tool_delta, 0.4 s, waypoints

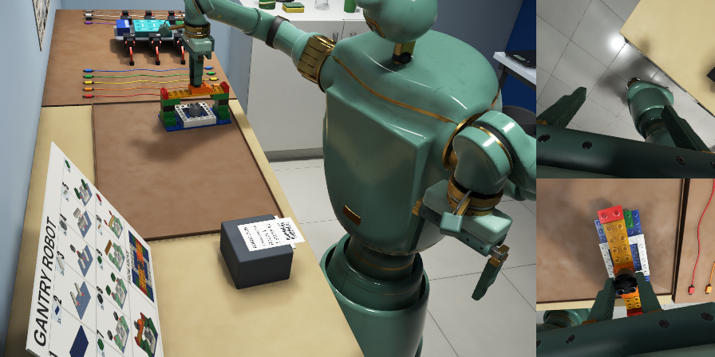R -144 607 1339, -1 100 0, -42 0 91, 30. L 314 526 565, 0 100 0, -65 0 76, 110. Base. Camera 1563, 5 57 82, 100 -9 0

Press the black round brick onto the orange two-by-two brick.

R499500515500499500470 L500500500 B500500500
